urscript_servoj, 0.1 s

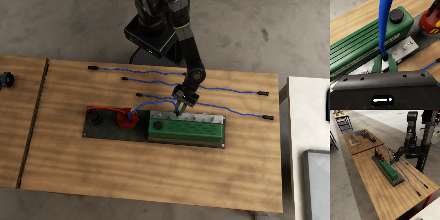R joints -66 39 104 -66 37 118, 406 415 135, 62 3 -78, 5 -100 0, 16. Torso joints 466. Base. Camera 759 653 1434, -24 -21 -95, -59 81 -4
servoj([-1.1581, 0.6788, 1.8163, -1.1486, 0.6530, 2.0619])
rq_move(217)
set_torso([0.466])
set_base([0.000, 0.000, 0.0000])

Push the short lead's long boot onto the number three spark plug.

servoj([-1.1533, 0.7039, 1.8254, -1.1934, 0.6365, 2.1119])
rq_move(254)
